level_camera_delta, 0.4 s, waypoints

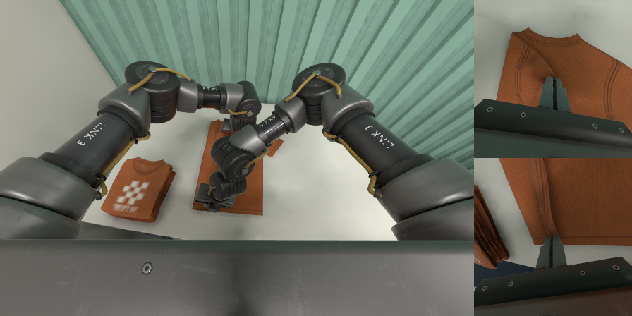R -102 593 183, -38 92 3, 92 38 -7, 3. L -17 583 494, -17 86 47, 97 23 -7, 3. Base. Head 0 58. Camera 622, 0 85 53, 100 0 0

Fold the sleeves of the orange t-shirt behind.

R507502499502500520502 L516505497507502522497 B500500500
